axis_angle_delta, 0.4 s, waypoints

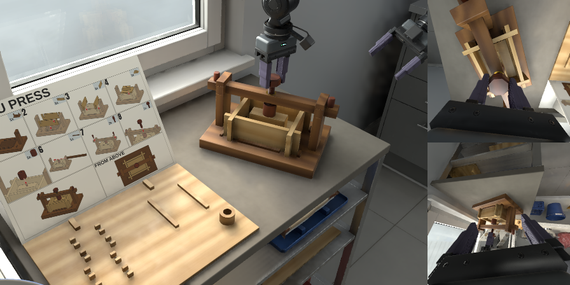R 308 -234 199, 14 74 -66, -95 -9 -29, 94. L 369 107 200, 0 0 -100, -12 99 0, 42. Base. Camera -453 725 756, 70 -38 -60, -47 -88 2

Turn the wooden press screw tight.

right position: 0.0 0.0 0.0
left position: 0.0 0.0 -0.1; rotation: 0.00 0.00 -1.00 43.4; gripper: 3.5
base: 0.0 0.0 0.0
